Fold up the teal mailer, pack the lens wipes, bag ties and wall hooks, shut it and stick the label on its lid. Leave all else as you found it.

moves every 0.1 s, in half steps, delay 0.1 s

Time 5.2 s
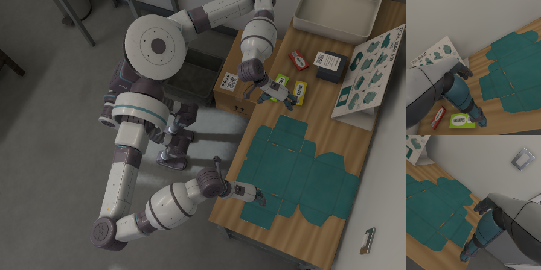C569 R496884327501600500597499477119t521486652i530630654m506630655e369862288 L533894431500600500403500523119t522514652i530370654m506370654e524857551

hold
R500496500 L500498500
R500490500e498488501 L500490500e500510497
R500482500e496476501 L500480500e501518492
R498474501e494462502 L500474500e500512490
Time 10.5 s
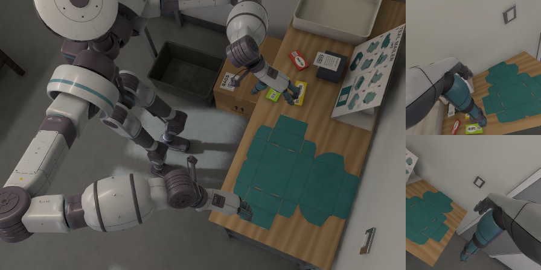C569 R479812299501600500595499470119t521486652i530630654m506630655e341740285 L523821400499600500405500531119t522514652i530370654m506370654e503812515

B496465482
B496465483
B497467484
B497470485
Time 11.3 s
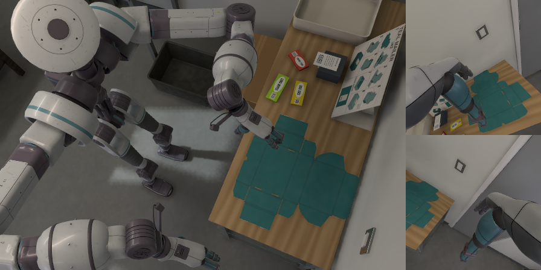C569 R454812266501600500592499462119t521486652i530630654m506630655e316740265 L507821363500600500408500539119t522514652i530370654m506370654e497812479

B499493497
hold
hold
hold
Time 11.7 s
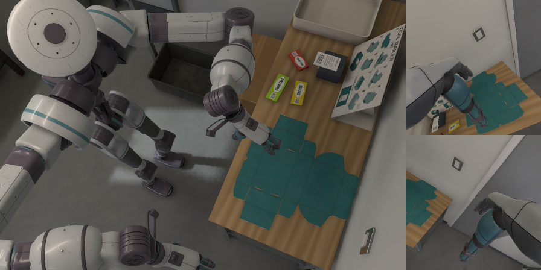C569 R453812264501600500592499461119t521486652i530630654m506630655e315740264 L506821361500600500408500539119t522514652i530370654m506370654e497812477

hold
hold
hold
hold
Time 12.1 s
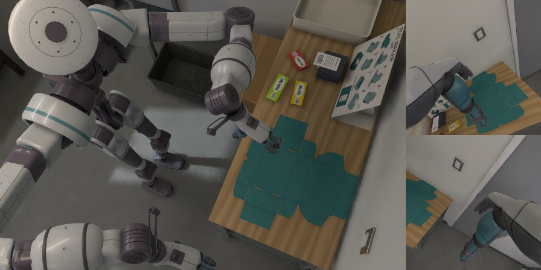C569 R453812264501600500592499461119t521486652i530630654m506630655e315740264 L506821361500600500408500539119t522514652i530370654m506370654e497812477

R501502502502502499500
R501504502506506495500
R500508500512508493500e490512497
R499512498517512493500e489516495
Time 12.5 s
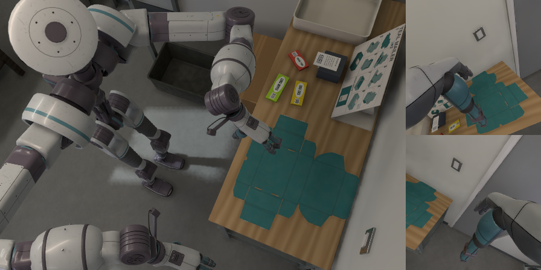C569 R453813265503600505591499458119t521486652i530630654m506630655e313742264 L506821361499600500408500539119t522514652i530370654m506370654e497812477

R500514497522516489500e484520495
R502518499528520484500e480530493
R503518500533524484500e474534492
R504522502539528482500e473542490
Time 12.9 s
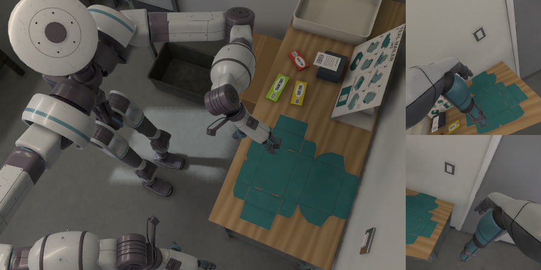C569 R454816265515596524583500445119t521486652i530630654m506630655e309748262 L506821361500600500408500539119t522514652i530370654m506370654e497812477

R507524502542530479500e473546490
R508524501546532478500e470552490
R511524502553534478500e475558489
R514526502558534477500e472566489
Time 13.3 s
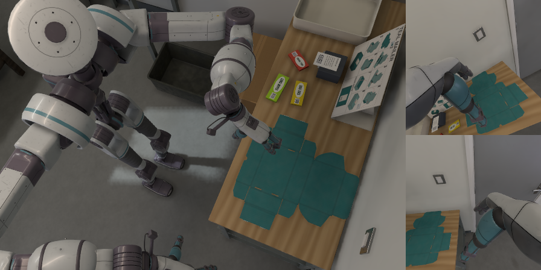C569 R457820267538578549569511428119t521486652i530630654m506630655e304759260 L506821361500600500408500539119t522514652i530370654m506370654e497812477

R515526504562536477500e477570489
R516526505568536477500e478572491
R519522506572536477500e484578492
R521530505576536479500e491580494
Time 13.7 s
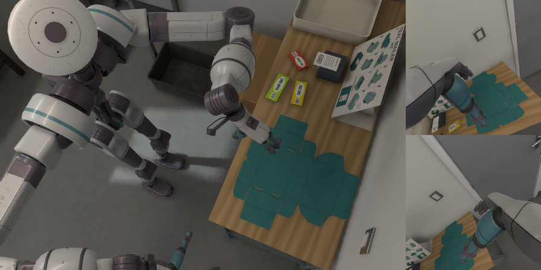C569 R462824269564539566553540425119t521486652i530630654m506630655e299775257 L506821361499600500408500539119t522514652i530370654m506370654e497812477

R524528505579536479500e496578491
R526530508581534482500e501582494
R525532511584530483500e506582495
R524536512584528483500e513580501
